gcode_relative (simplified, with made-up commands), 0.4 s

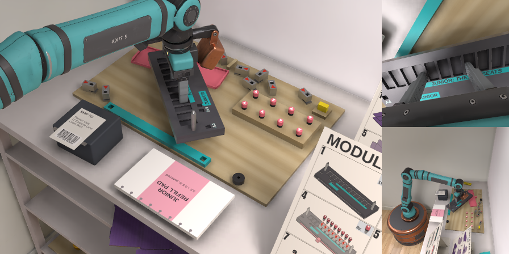R 783 -124 918, 0 -1 -100, 67 74 -1, 78. Camera -61 -721 1820, 59 39 -71, 55 -84 -1

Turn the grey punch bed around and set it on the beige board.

G91 G1 X0.3 Y26.9 Z-38.0 A0.0 B0.2 C27.5 S66.0
